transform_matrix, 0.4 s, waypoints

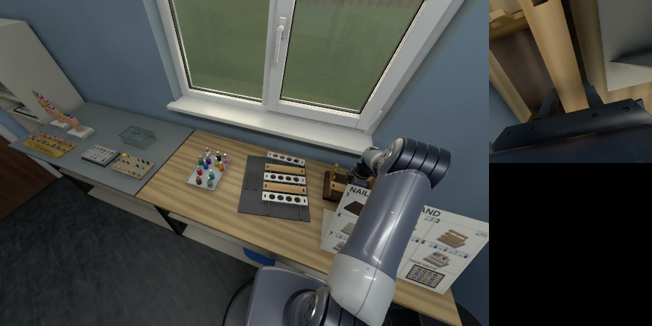R 622 -144 87, 0 -1 -100, -100 3 0, 47. Base. Camera 16 178 810, 63 22 -75, 32 -95 0
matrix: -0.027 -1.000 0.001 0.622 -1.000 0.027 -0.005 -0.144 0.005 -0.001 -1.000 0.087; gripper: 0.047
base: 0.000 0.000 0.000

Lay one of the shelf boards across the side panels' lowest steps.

matrix: -0.027 -1.000 0.000 0.622 -1.000 0.027 -0.006 -0.144 0.006 -0.001 -1.000 0.067; gripper: 0.042
